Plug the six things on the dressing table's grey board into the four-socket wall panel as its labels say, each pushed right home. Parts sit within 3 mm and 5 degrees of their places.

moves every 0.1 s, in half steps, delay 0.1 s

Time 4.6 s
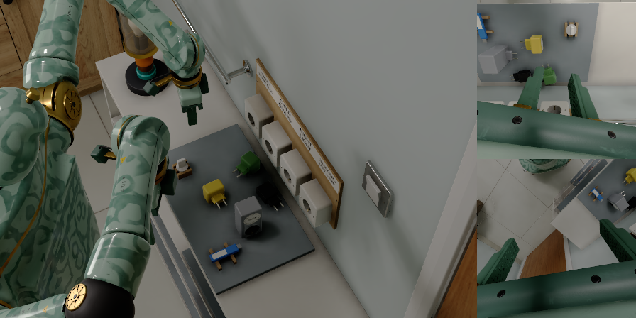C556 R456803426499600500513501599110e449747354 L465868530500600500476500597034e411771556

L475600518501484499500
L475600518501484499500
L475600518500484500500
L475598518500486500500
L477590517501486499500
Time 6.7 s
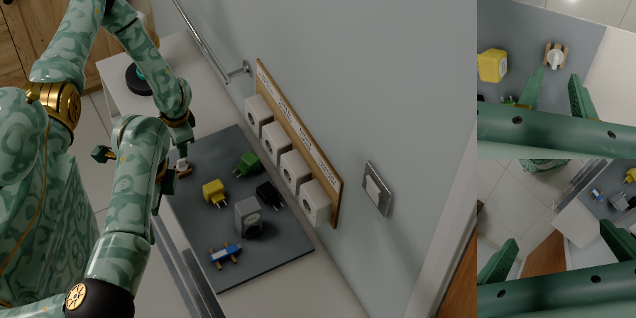C556 R456803426499600499513501599110e449747354 L456908537501600500455500590034e417796559

L500544497
L501548499
L501542499
L500532500
L499518501
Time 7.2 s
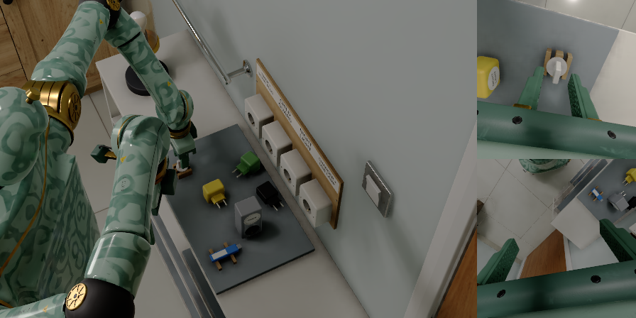C556 R456803426499600499513501599110e449747354 L456919536500600500455500589034e417806558

L499506499
hold
hold
L500498500500502500466
hold
L500498500500500500500
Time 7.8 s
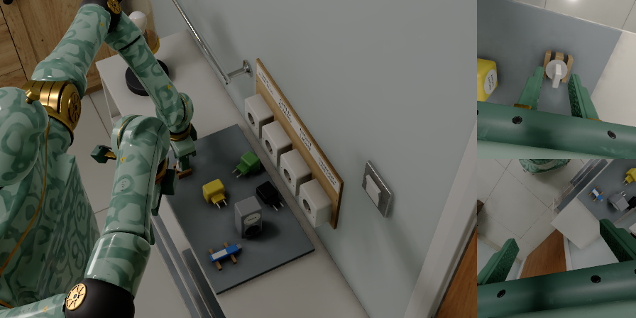C556 R456803426499600499513501599110e449747354 L456920536500600500456500590019e418807558

hold
hold
hold
L497476500
L503454500503500497500
L526442489509500484500
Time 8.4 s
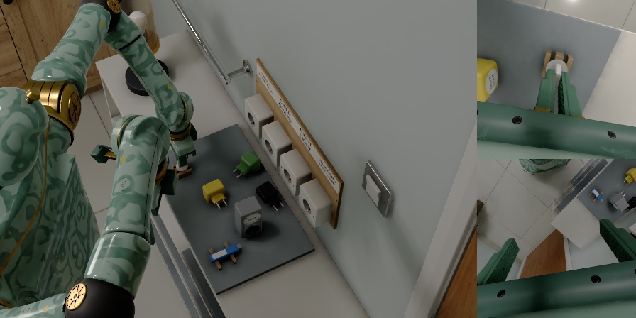C556 R457803427499600499513501599110e449747354 L456916537501600501456500590007e417803559

L551442477518500468500
L574462467529498451500
L588482464534498436500
L588482461535500429500
L578470460535502426500
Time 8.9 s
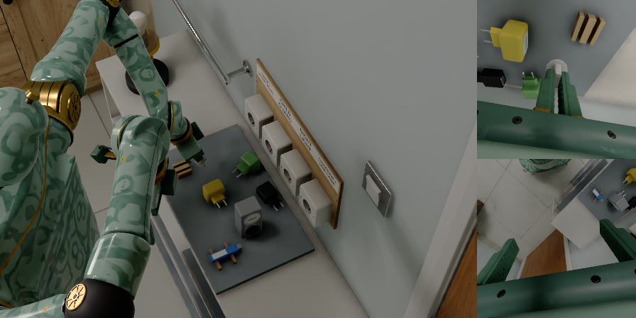C556 R456803426499600499513501599110e449747354 L473906530539589523454497589007e418810558

L568458462535502426500
L556450462534502428500e497596468
L551446462534504428500e495594461
L546444461534504428500e495592455
L544448467531502434500
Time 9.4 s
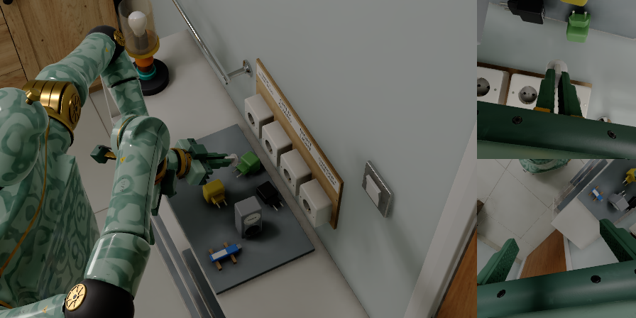C556 R456803426499600499513501599110e449747354 L489893520583537542455499589007e417834549

L541456476526502445500
L541472491517502467500
L537488504508500486500
L523496508503500494500
hold
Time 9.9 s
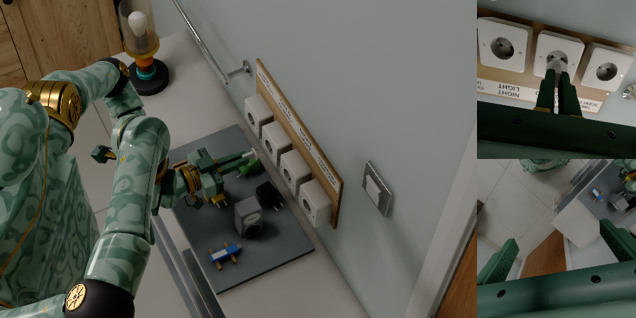C556 R457803426499600499513501599110e449747354 L500885517590499544456500590007e419843542

L499500501
hold
hold
hold
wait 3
L509500505
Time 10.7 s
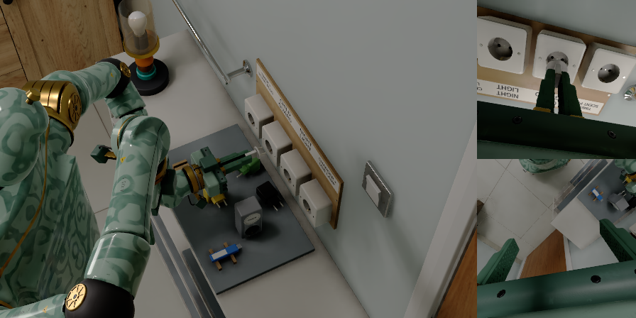C556 R456803426499600499513501599110e449747354 L500885517590499544456500590007e419843542

L519498512
L520496513
L517496511500498503500
L514498508
L513500507500500500500
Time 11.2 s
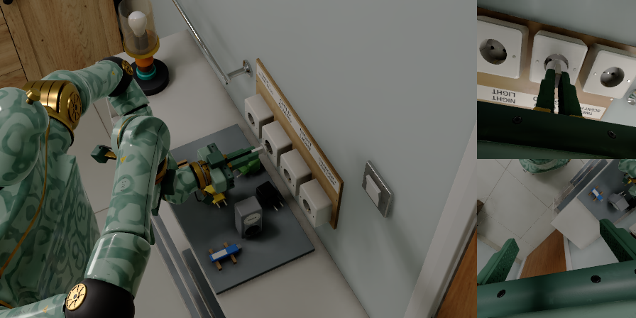C556 R456803426499600499513501599110e449747354 L505885520589500545455500589007e421842543

L513500507
L512500505
L512498505
L512498505
hold
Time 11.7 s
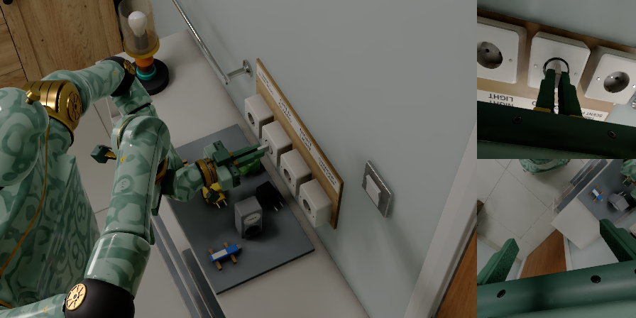C556 R456803426499600499513501599110e449747354 L508885522589499545455500589007e422842542

L504500501
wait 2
L512500505
L517500508e513492501
L520500510
L522500512
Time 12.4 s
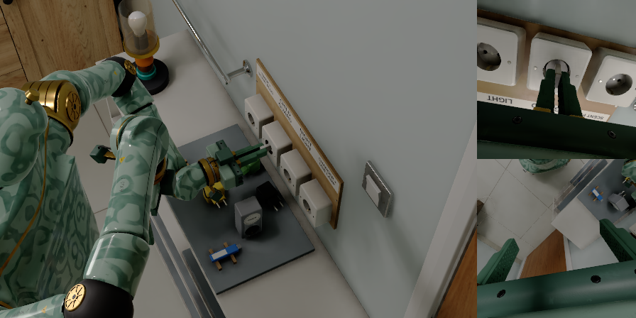C556 R456803426499600500513501599110e449747354 L510885522589499545455500590007e424841542

L525500515
L526500516
L523500513
hold
hold
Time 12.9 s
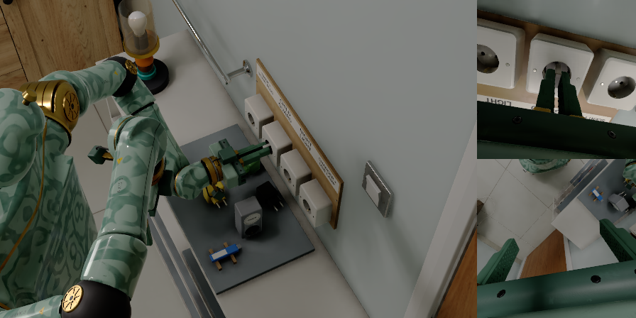C556 R455803426500600500513500599110e449747354 L511885523589499545455500589007e425841542

L515500511
L507500507
L501500501
L496500499
L494500497
